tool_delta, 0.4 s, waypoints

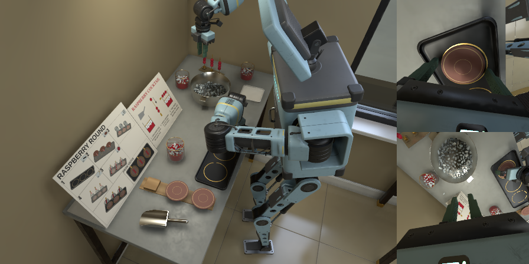R 27 783 1232, 0 100 -1, 66 -1 -75, 24. L 181 1093 1008, 0 100 0, 60 0 -80, 110. Base. Camera 1970, 1 74 68, 100 -1 0

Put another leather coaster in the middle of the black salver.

L499502489500500500501
